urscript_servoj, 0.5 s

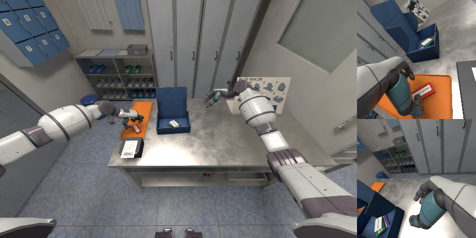R joints 49 29 -21 73 71 -73 24, 800 -210 963, -25 70 -67, 96 8 -27, 46, tips 21 24 153, 30 91 155, 6 91 154. L joints 58 58 -66 89 90 -44 -35, 679 318 857, 1 0 -100, -60 80 0, 30, tips 24 -23 134, 24 -93 136, 9 -54 93. Torso joints 555. Base. Head 0 48. Camera 126 0 1533, 67 0 -74, 0 -100 0
servoj([0.8513, 0.5102, -0.3610, 1.2684, 1.2371, -1.2682, 0.4144]) # right
rq_move(155) # right
set_thumb([0.021, 0.024, 0.153]) # right
set_index([0.030, 0.091, 0.155]) # right
set_middle([0.006, 0.091, 0.154]) # right
servoj([1.0188, 1.0133, -1.1596, 1.5554, 1.5622, -0.7715, -0.6143]) # left
rq_move(190) # left
set_thumb([0.024, -0.023, 0.134]) # left
set_index([0.024, -0.093, 0.136]) # left
set_middle([0.009, -0.054, 0.093]) # left
set_torso([0.555])
set_base([0.000, 0.000, 0.0000])
set_head([-0.0007, 0.8346])

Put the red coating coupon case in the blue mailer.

servoj([0.8511, 0.5108, -0.3606, 1.2707, 1.2370, -1.2683, 0.4154]) # right
set_thumb([0.021, 0.025, 0.153]) # right
set_index([0.030, 0.090, 0.155]) # right
set_middle([0.006, 0.091, 0.155]) # right
servoj([0.9767, 0.9784, -1.1576, 1.4965, 1.5670, -0.7358, -0.6674]) # left
rq_move(191) # left
set_index([0.024, -0.094, 0.136]) # left
set_middle([0.009, -0.054, 0.092]) # left
set_base([0.000, 0.000, 0.0001])
set_head([0.0008, 0.8351])
